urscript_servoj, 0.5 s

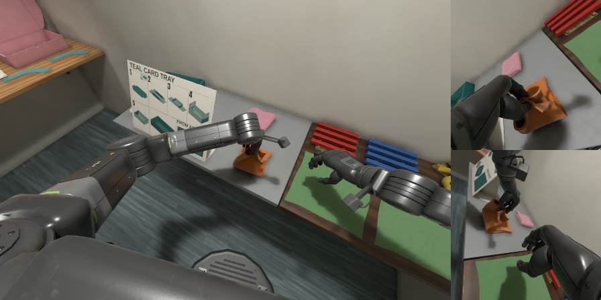R joints 67 71 -92 124 34 -29 45, 421 -192 943, 22 16 -96, 78 56 28, 31, tips 15 24 124, 21 70 125, 4 70 125, -12 70 121, -27 72 109. L joints 55 19 -70 94 29 -80 58, 497 14 890, -7 1 -100, -99 16 7, 0, tips 15 -42 123, 21 -56 126, 4 -55 125, -13 -49 122, -27 -50 110. Torso joints 357. Base. Head 14 52. Camera 68 16 1441, 59 15 -79, 24 -97 0
servoj([1.1749, 1.2305, -1.6077, 2.1708, 0.5861, -0.5016, 0.7923]) # right
rq_move(173) # right
set_thumb([0.015, 0.024, 0.124]) # right
set_index([0.021, 0.070, 0.125]) # right
set_middle([0.004, 0.070, 0.125]) # right
set_ring([-0.012, 0.070, 0.121]) # right
set_little([-0.027, 0.072, 0.109]) # right
servoj([0.9618, 0.3389, -1.2226, 1.6426, 0.5126, -1.3912, 1.0125]) # left
rq_move(255) # left
set_thumb([0.015, -0.042, 0.123]) # left
set_index([0.021, -0.056, 0.126]) # left
set_middle([0.004, -0.055, 0.125]) # left
set_ring([-0.013, -0.049, 0.122]) # left
set_little([-0.027, -0.050, 0.110]) # left
set_torso([0.357])
set_base([0.000, 0.000, 0.0000])
set_head([0.2453, 0.9089])

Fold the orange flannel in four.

servoj([0.9914, 0.2417, -1.2025, 1.4013, 0.5891, -1.3474, 0.9308]) # left
set_thumb([0.019, -0.072, 0.107]) # left
set_index([0.020, -0.035, 0.117]) # left
set_middle([0.004, -0.046, 0.121]) # left
set_ring([-0.013, -0.049, 0.121]) # left
set_little([-0.027, -0.051, 0.110]) # left
